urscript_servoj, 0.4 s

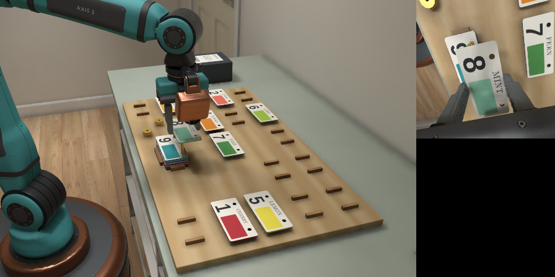R joints 6 -13 116 0 77 61, 512 -48 105, 0 0 -100, 92 40 0, 54. Camera 665 -916 565, -9 87 -49, 99 11 0
servoj([0.1048, -0.2316, 2.0292, -0.0017, 1.3412, 1.0568])
rq_move(130)

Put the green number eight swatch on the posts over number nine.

servoj([0.1002, -0.2873, 2.0768, -0.0017, 1.3553, 1.0610])
rq_move(153)
